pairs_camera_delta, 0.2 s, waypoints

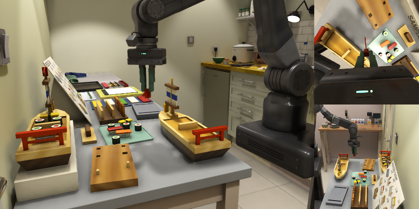R -30 -53 792, 2 97 25, -94 -7 33, 14. Base. Camera 337, -3 -97 -25

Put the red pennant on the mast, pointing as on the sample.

position x=+35 y=-44 z=+52 rotation rx=-0.3 ry=-16.2 rz=-4.6 grip=-14 | base forward=+0 left=+0 turn_left=+0.0
